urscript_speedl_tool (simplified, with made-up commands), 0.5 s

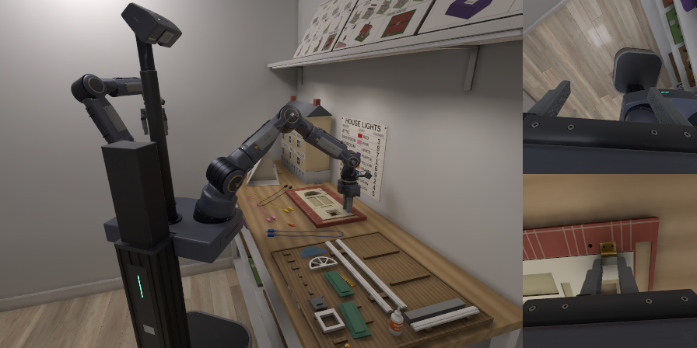R 362 553 1132, 0 100 0, 25 0 -97, 21. L -533 241 1398, 0 100 0, 94 0 -34, 110. Base. Camera 1471, -1 32 95, 100 3 0

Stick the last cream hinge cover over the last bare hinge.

right: speedl(in_tool([-0.002, 0.000, 0.013, 0.00, 0.00, 0.00]), a=5)
right: rq_move(255)
left: speedl(in_tool([0.001, -0.001, 0.000, 0.00, 0.00, 0.00]), a=5)
left: rq_move(0)
set_base([0.000, 0.000, 0.000])
